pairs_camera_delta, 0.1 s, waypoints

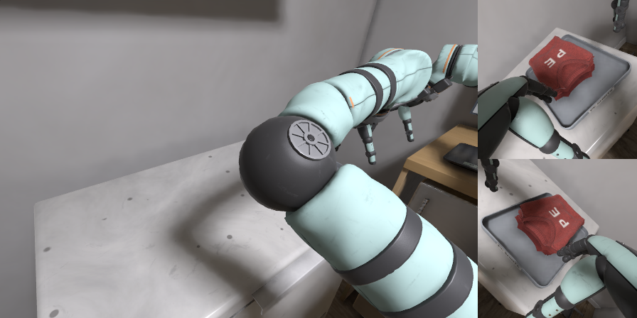R 401 -63 634, -3 97 26, -69 -21 70, 81, tips 13 -11 103, 18 88 104, 3 89 106. L 256 -11 537, 23 88 42, 46 28 -84, 81, tips 12 11 103, 18 -89 104, 3 -90 105. Base. Camera 447, 5 -86 -51

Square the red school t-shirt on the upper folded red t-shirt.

done
